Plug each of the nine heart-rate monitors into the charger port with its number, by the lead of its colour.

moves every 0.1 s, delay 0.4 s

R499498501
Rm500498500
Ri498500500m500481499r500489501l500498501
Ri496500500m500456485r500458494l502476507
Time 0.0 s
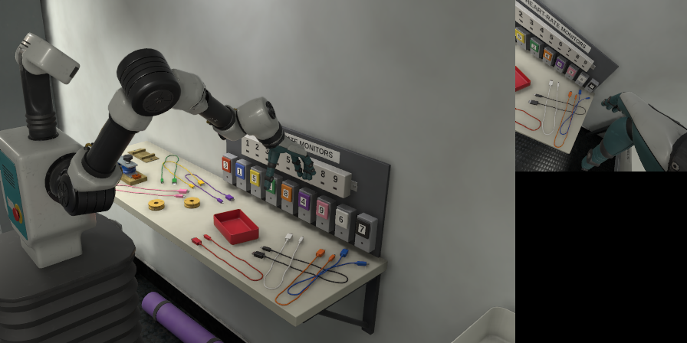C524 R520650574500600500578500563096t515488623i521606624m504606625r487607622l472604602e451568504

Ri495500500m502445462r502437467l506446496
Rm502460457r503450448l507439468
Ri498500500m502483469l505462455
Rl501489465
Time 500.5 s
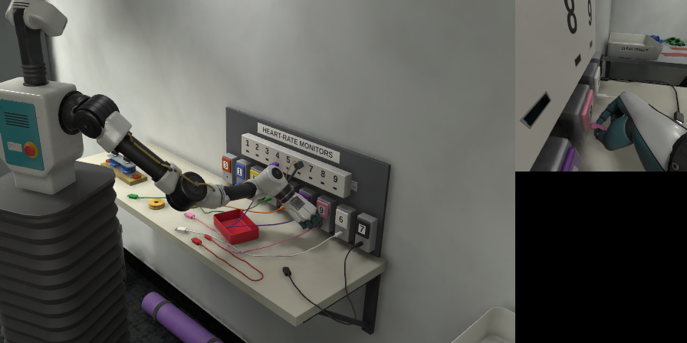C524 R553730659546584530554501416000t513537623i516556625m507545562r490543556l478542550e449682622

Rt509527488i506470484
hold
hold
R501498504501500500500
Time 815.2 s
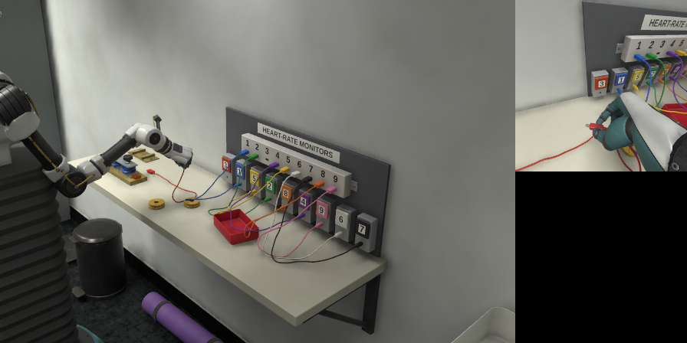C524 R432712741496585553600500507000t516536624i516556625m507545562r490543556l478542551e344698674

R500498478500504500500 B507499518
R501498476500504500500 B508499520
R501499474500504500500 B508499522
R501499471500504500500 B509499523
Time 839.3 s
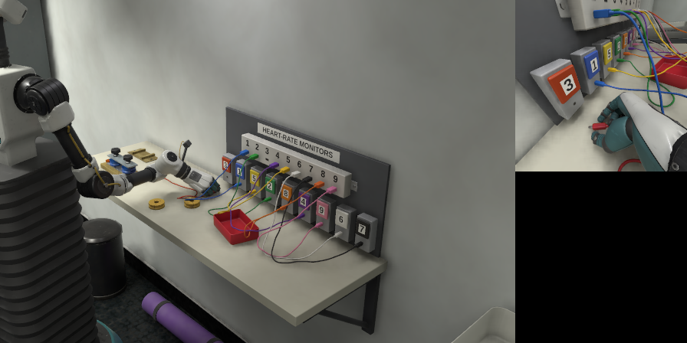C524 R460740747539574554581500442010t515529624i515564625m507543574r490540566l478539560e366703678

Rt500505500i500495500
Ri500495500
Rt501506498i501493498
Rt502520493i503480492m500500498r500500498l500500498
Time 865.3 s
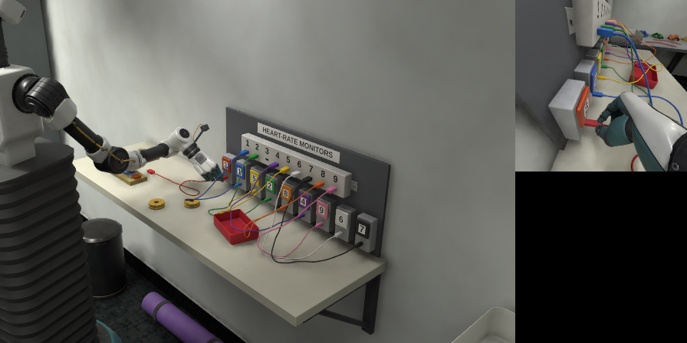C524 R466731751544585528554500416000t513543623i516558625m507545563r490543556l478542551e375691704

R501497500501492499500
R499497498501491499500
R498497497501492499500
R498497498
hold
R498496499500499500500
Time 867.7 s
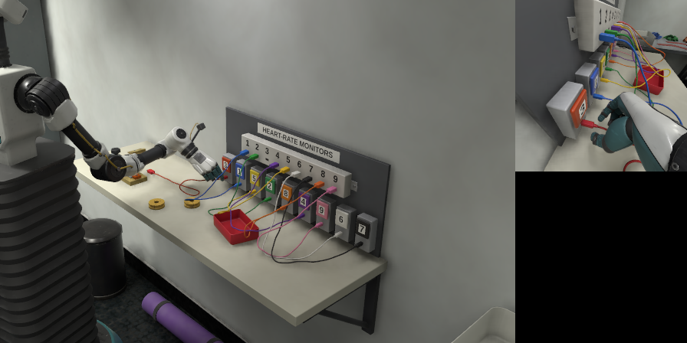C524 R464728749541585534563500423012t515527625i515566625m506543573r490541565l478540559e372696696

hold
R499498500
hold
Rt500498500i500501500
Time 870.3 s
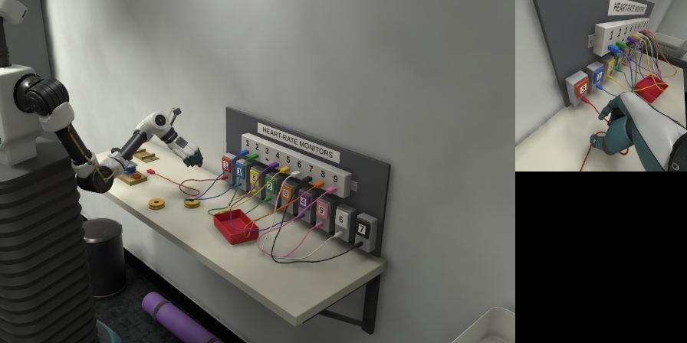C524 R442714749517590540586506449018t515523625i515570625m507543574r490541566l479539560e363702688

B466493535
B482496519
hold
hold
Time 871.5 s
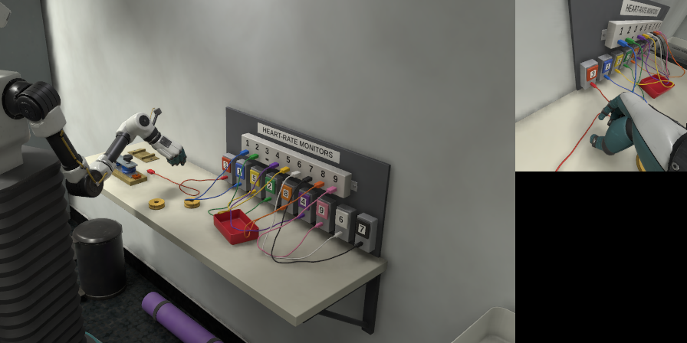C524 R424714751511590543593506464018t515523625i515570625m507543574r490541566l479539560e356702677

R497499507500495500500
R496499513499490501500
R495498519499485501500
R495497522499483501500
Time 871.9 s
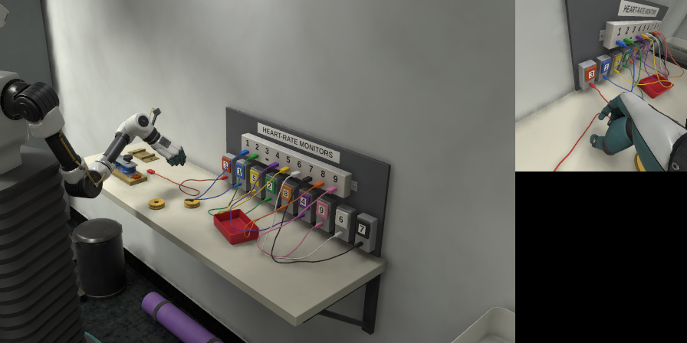C524 R424713750511590543593506464018t515523625i515570625m507543574r490541566l479539560e356702677

R494497523499481501500
R494497523500480500500
R494497523500480500500
R494498523500481499500
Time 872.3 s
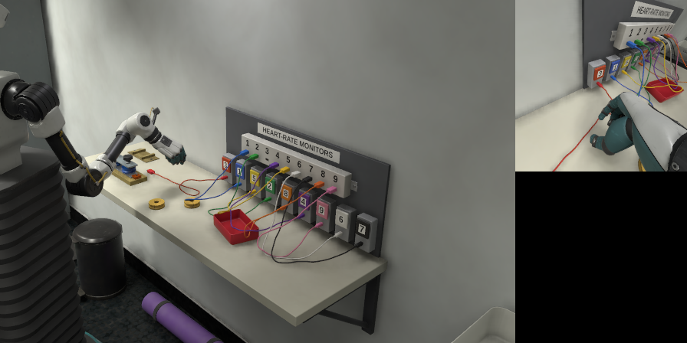C524 R423714755505590543597507475018t515523625i515570625m507543574r490541566l479539560e357701679

R493498524501481499500
R493498524502481499500
R493499524502481499500
R493499525502480499500
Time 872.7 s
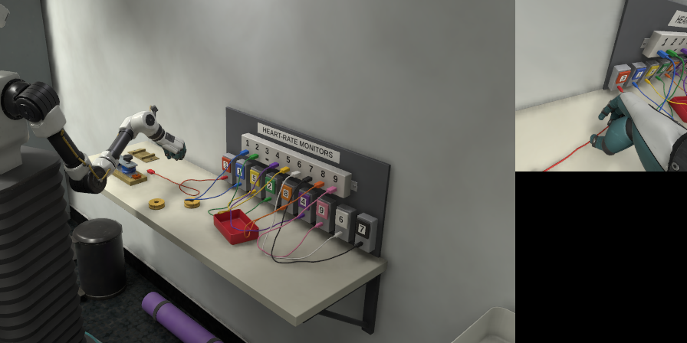C524 R421713765493591542600507501018t515523625i515570625m507543574r490541566l479539560e359700682

R493501525503481499500
R492502527504481499500
R491506528505481499500
R490508531506482500500
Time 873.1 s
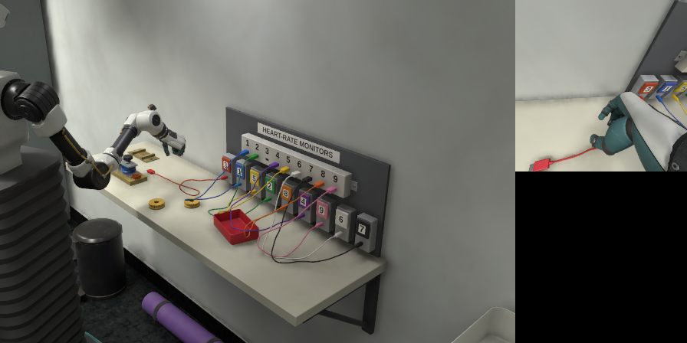C524 R418713775483590540596506528018t515523625i515570625m507543574r490541566l479539560e361698685

R488515533506483500500
R486520533506485501500
R487522527504490502500
R491519518502495502500
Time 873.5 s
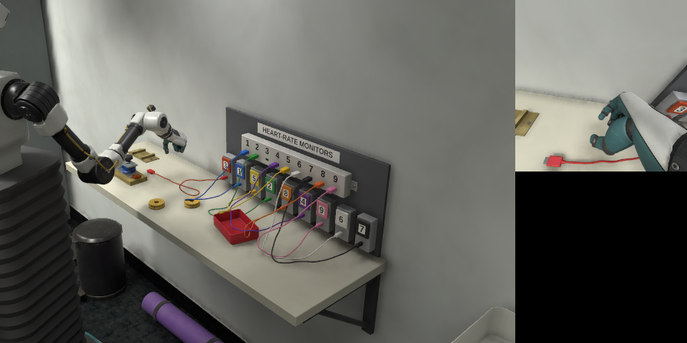C524 R415715786473589538585503553018t515523625i515570625m507543574r490541566l479539560e364695690

R494512509
hold
hold
hold
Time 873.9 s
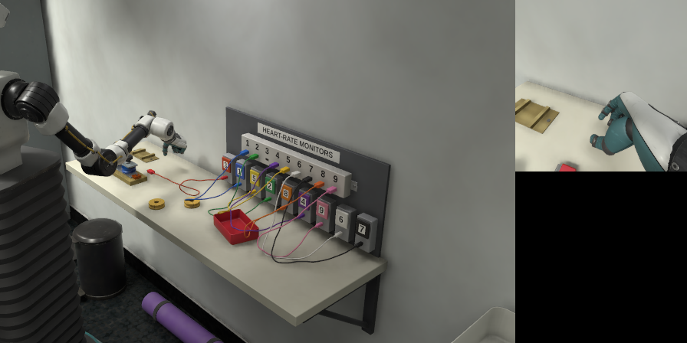C524 R411723798464586537572500569018t515523625i515570625m507543574r490541566l479539560e365690697

hold
R489502494
R478506488
R469510483
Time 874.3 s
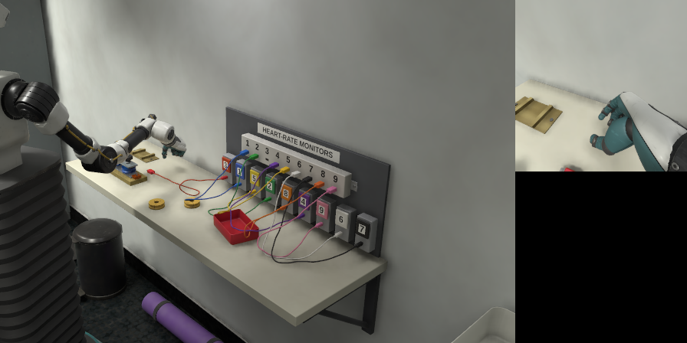C524 R410726801463585537571500570018t515523625i515570625m507543574r490541566l479539560e365689699

R467511481
R468513482
R471515484
R481516490501500501500
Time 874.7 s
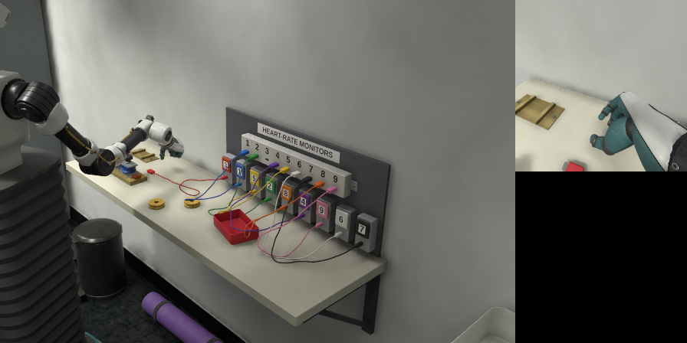C524 R406728799463585537571500570018t515523625i515570625m507543574r490541566l479539560e362692696

R490517494
R497515498
R498513499
R499507500
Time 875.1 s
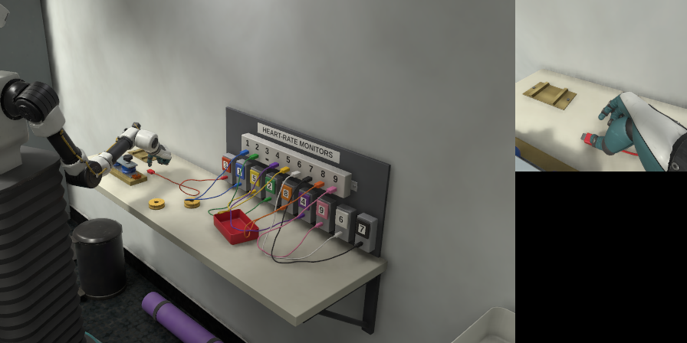C524 R394733792463585538571500570018t515523625i515570625m507543574r490541566l479539560e352699688

hold
Rt499500499
hold
hold
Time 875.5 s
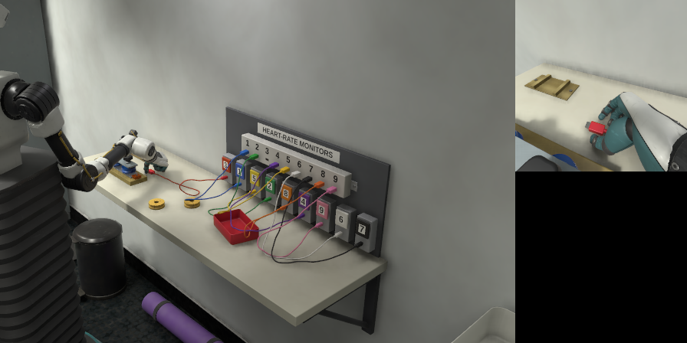C524 R392740791462584538571500570018t515523625i515570625m507543574r490541566l479539560e350700686

Rt499505500i500495500
Rt500504500
Ri500495500
Rt499504500i500494500
hold
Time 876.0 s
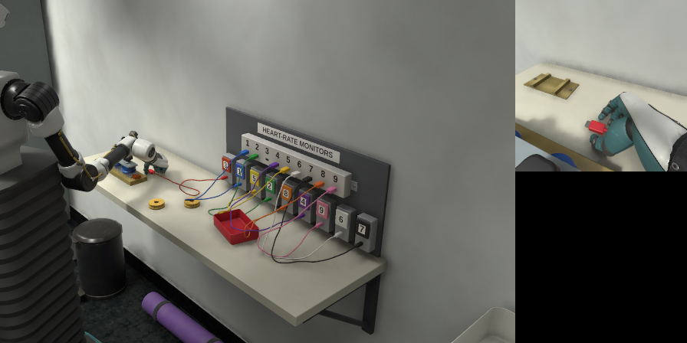C524 R392740791462584538571500570018t516523624i515570625m507543574r490541566l479539560e350700686

Rt499504500i500494500
Rt499504500i500494500
Rt499502500i500498500
Rt501511497i502487496m500500499r500500499l500500499
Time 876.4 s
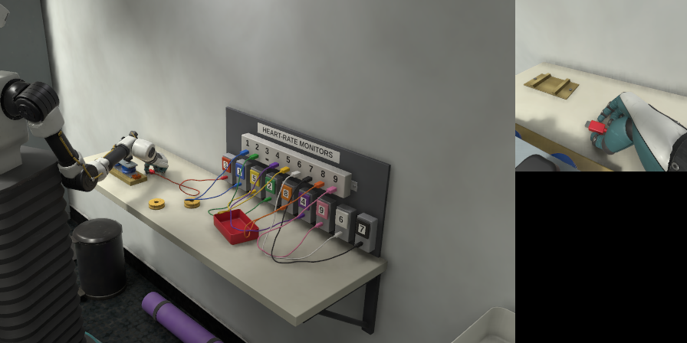C524 R392740791462584538571500570013t516527624i515566626m507543574r490541566l479539560e350700686

Rt502523491i504476489m500500497r500500497l500500497
Rt503532486i506468483
Rm500500497r500500497l501500497
Rt506530487i496470484m500500497r500500497l501501498
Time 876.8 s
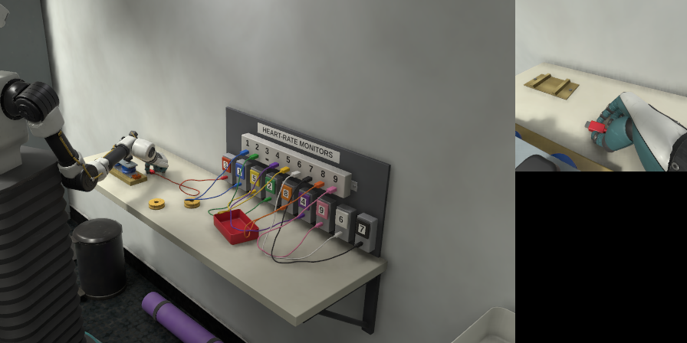C524 R392740791462584538571500570007t515530625i515561627m507543574r490541566l479539560e350700686

Rt508530487m500500497l501501498
Rt509530487m500500497r500500497l500500498
hold
Rm500500497r499500497l500500498
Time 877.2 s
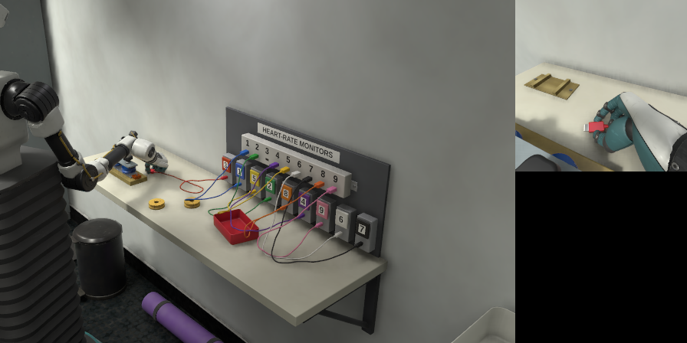C524 R391740791462584538571500570004t512533623i520559626m507543571r490540563l479539557e350700687

hold
Rt502531486i506469484m500500497r500501498l500501498
hold
hold
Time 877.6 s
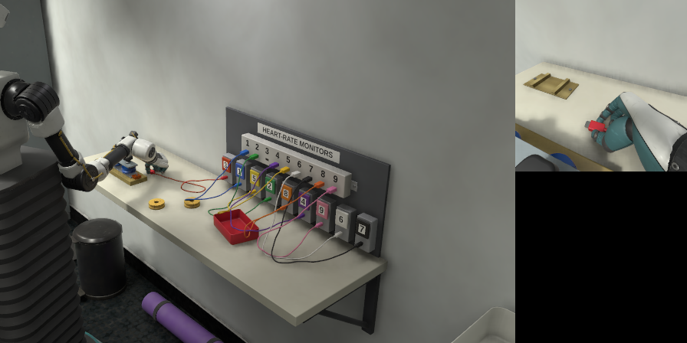C524 R392741791462584538571500570005t517532624i516559626m507543567r491540559l479540554e350700686

R503486496501501499500m500501499r499501499l500501499
R508473491503502497500
R515459485505503496500t501527489i506471487m500501499r499501499
R519454480505504496500t500519493i504479491r500501499
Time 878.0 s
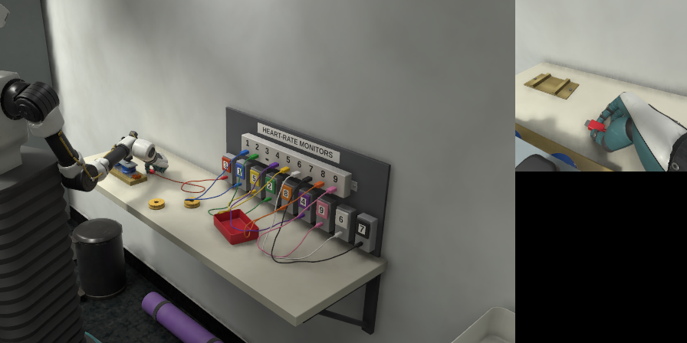C524 R392741791462584538571500570004t518532624i516559626m507544564r490541557l479541552e350700686

R523452476504506497500t499514496i503485495r500502499
R527454473502507497500t499517495i503481493
R530456471500508497500t500521493i503478491
R532458469499509497500t501520493i503480492
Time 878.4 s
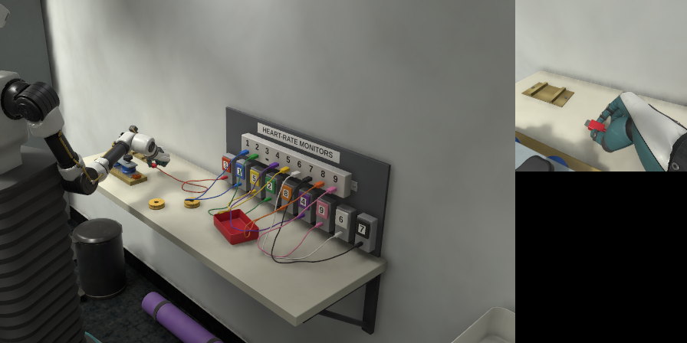C524 R395732788466584542573495568005t518532624i516559626m507545563r490542556l478542551e351701683

R532462468497510496500t502521493i502478491
R533464467496511496500t505524491i499475488
R535466466496513496500t506527489i501472486
R536469465496514496500t507525490i499474487
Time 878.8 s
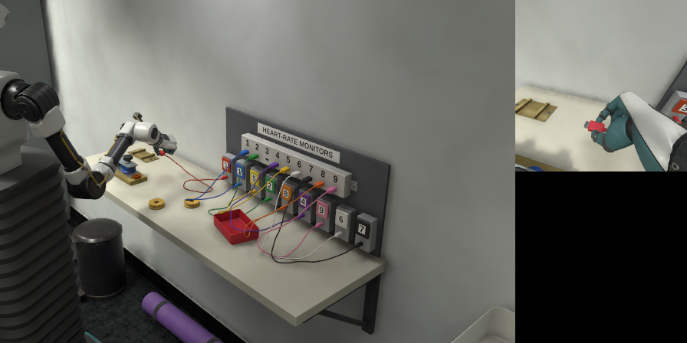C524 R406714777474584548579490561006t516531624i518559626m507545562r490543555l478542551e359702674

R537471465495516496500t507517495i501482493
R538473464494517496500t505515496i501485495
R539475464495518496500t503519494i501482493
R539477464495519497500t501517495i501484494
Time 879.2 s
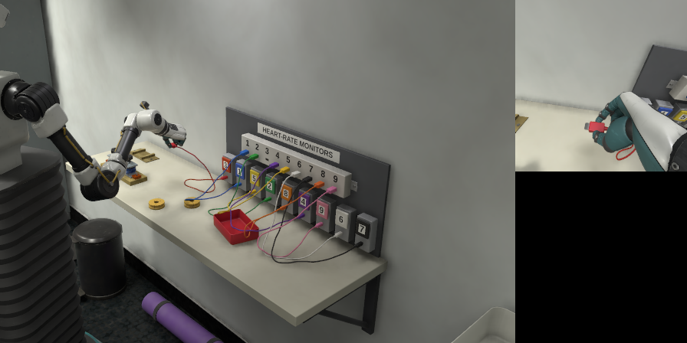C524 R423698762488587547588488546005t514531624i517559626m507545562r490544555l478542551e373699666

R538480465496520497500t501515495i503485494
R538482466497521497500t501517495i503483494
R537486467498521497500t501520493i504480492
R536487468498521498500t500515495i502485494
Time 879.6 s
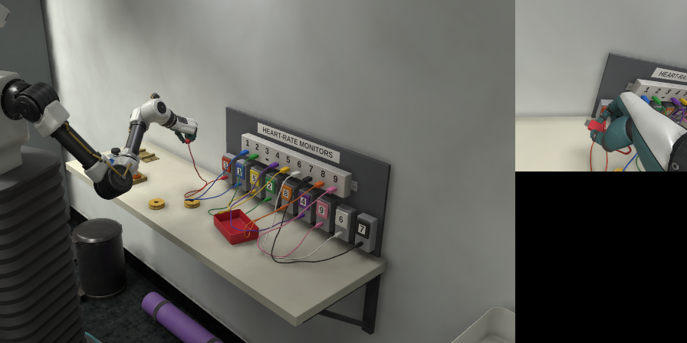C524 R439689747503591542596485525006t518531624i516559626m507545562r490544555l478542551e386691657

R535490469499521498500
R535491470501521498500
R535495471502520499500t501517495i503483494
R536497471503521499500t500515495i502485495
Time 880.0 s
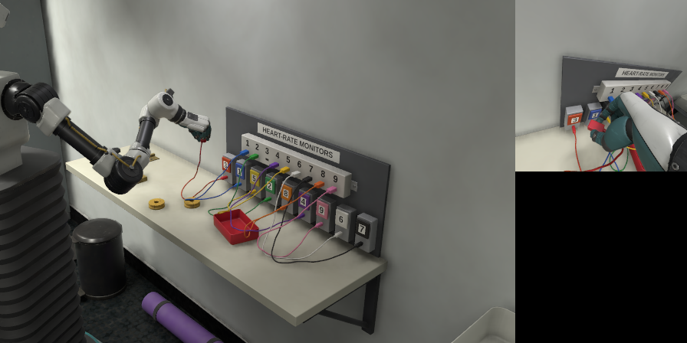C524 R455683733517592536598483498006t518531624i518560626m507545562r490544555l478542551e397682649

R535500472504521500500
R534502474506520500500t500516495i503483494
R535506475507519500500t500514496i503484495
R535511476508519500500
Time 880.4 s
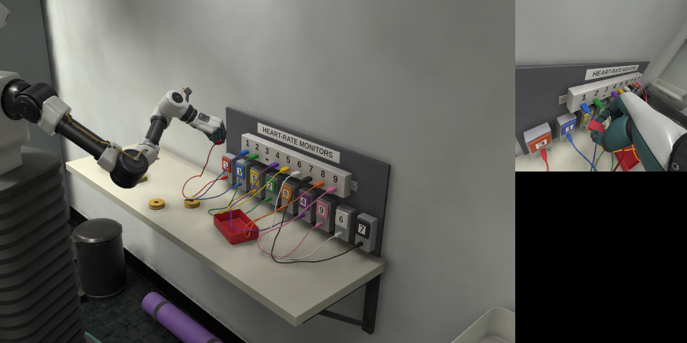C524 R470680721528591531594482470006t518531624i516560625m507545562r490544555l478542551e403674645

R535516478509518502500
R533520482511516502500t500516495i502483494
R527522487510512503500t501520493i503480491
R519520492508508502500t501523492i504477490
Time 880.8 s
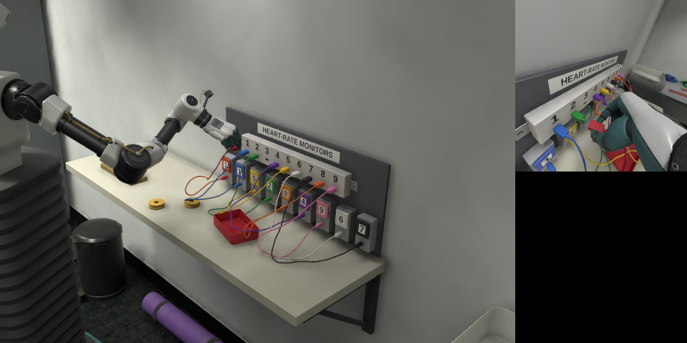C524 R485682710536589530582486444006t518531624i516560626m507545562r490544555l478542551e406670644

R510511497505504501500t501526490i505474488
R502503499t501524491i504476490
Rt500516495i503484494
Rt500515495i502485494
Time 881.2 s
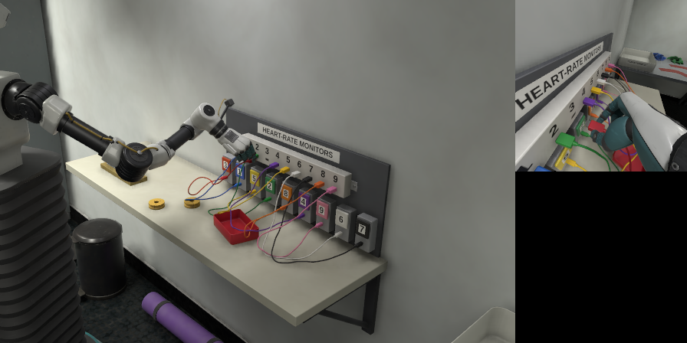C524 R498691703539586534569498428006t517531624i516559626m507545562r490544555l478542551e406670648

hold
R499498500
hold
hold
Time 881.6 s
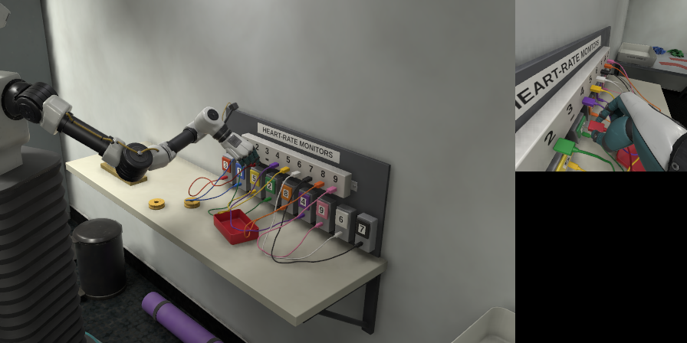C524 R500693703539585536567500426006t516531624i518559626m507545562r490544555l478542551e406670649

hold
R506498505501503499500
R512499510502504498500
R513500513502504498500
R509500510t502515496i501485495
